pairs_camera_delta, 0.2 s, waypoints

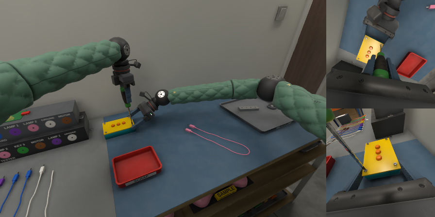R -166 68 790, -79 61 -4, -39 -45 80, 100. L -162 -45 678, 4 86 51, 60 38 -70, 29. Base. Camera 487, -4 -86 -51

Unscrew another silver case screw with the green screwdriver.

R: position x=+0 y=+1 z=+1 rotation rx=+0.2 ry=+0.4 rz=+0.2 grip=-12 | L: position x=-1 y=-1 z=+3 rotation rx=+1.9 ry=+46.0 rz=+27.2 grip=-19 | base forward=+0 left=+0 turn_left=+0.0
